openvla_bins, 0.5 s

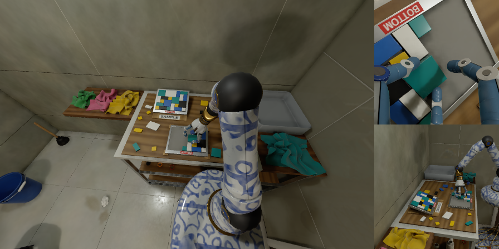R 20 73 760, -46 61 65, -35 -79 49, 52, tips 0 -37 147, 23 13 145, -33 20 147. Base. Head 6 53. Camera 703, 0 -60 -80

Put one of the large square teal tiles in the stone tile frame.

128 128 128 128 128 128 100 128 121 129 129 129 128 122 135 130 128 128 128 128 128
